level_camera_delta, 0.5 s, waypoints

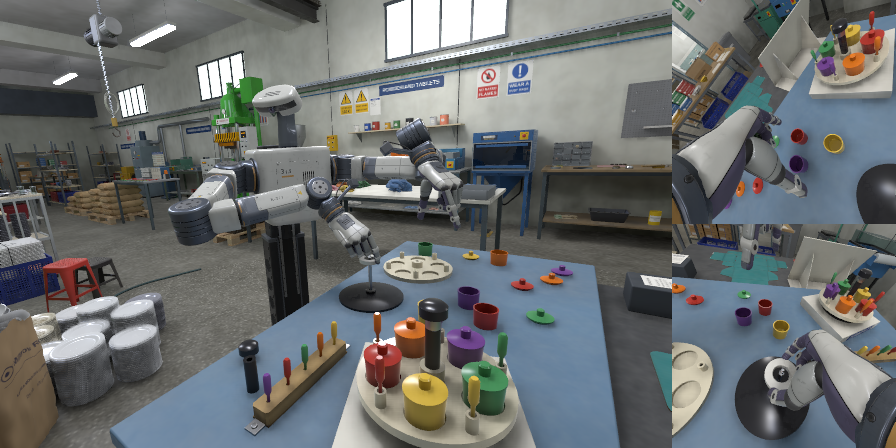R 76 293 837, 37 90 22, 47 2 -88, 33, tips 15 14 124, 15 79 125, 7 45 63, -10 42 56, -22 42 51. L 234 180 755, 0 100 0, -47 0 88, 72, tips 15 12 123, 15 -106 124, 6 -44 75, -10 -40 67, -21 -39 59. Base. Camera 416, -1 23 97, 100 5 0

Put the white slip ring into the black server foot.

R500571500500500500485t501515498i502486498m500500500r500500500l500500500 L500500500t500500500i500500500m501501501r500500499l499500501 B500500500
